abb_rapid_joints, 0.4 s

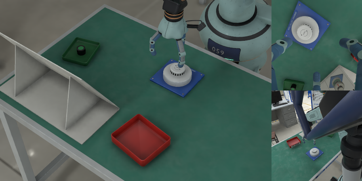R joints 7 5 104 1 60 -3, 419 -52 162, 0 0 -100, 100 -9 0, 105, tips 0 -63 147, 52 30 148, -52 30 148. Torso joints 155. Base. Camera 1457 449 1172, -59 -37 -72, -51 86 -3
MoveAbsJ [7.2,4.7,103.6,1.4,60.4,-2.8], vmax, fine, tool0;
g_MoveTo 105.4;
Set_thumb [0.0,-63.2,147.3];
Set_index [51.6,29.6,147.6];
Set_middle [-51.6,29.6,147.6];
Set_torso [155.0];
Set_base [0.0,0.0,0.0];

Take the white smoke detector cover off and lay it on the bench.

MoveAbsJ [7.4,2.9,109.2,1.5,56.7,36.1], vmax, fine, tool0;
g_MoveTo 116.0;
Set_thumb [0.0,-65.8,146.0];
Set_index [57.4,32.6,146.2];
Set_middle [-57.4,32.6,146.2];
Set_base [-0.2,0.0,0.0];
